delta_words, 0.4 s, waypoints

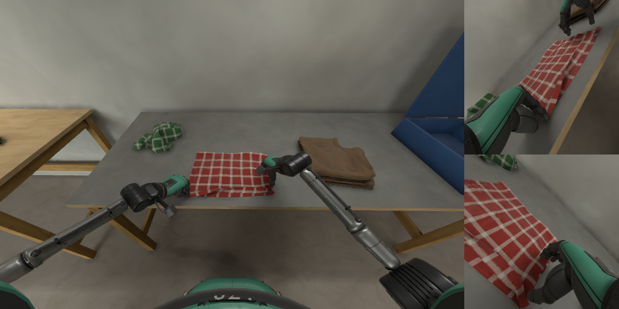R 149 531 394, 0 100 -1, -21 0 98, 73, tips 15 3 125, 21 89 125, 4 94 125, -13 95 122, -28 97 106. L -186 561 329, 9 98 15, -48 17 -86, 0, tips 13 -49 121, 21 -45 124, 6 -51 126, -13 -47 122, -28 -49 109. Base. Head 0 42. Camera 577, 0 71 71, 100 0 0

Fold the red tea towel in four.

R left 3 away 5 cw 2 close 32t500516500i500482500m500481500r500480500l500482503 L left 1 down 2 tipaway 0t507471482i497518491m500513494r500500500l500500500 B500500500 E499500
